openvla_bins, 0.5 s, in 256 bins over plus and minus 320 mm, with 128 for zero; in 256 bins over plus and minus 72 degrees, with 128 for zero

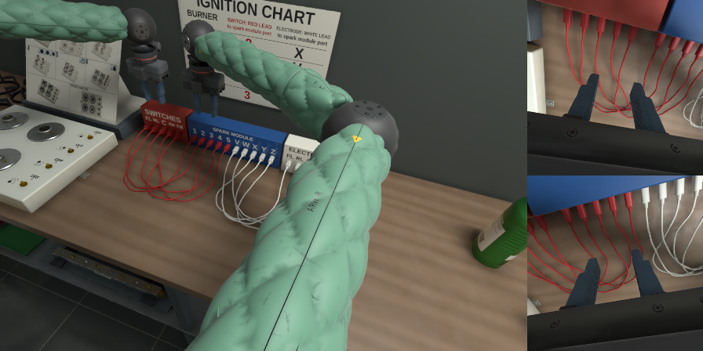R -175 -199 840, -6 72 70, 95 27 -19, 40. L -349 -249 877, -6 72 69, 94 27 -19, 40. Base. Camera 663, 7 -72 -69

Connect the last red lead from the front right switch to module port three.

129 126 124 128 127 128 93 127 126 124 128 128 128 93 128 128 128
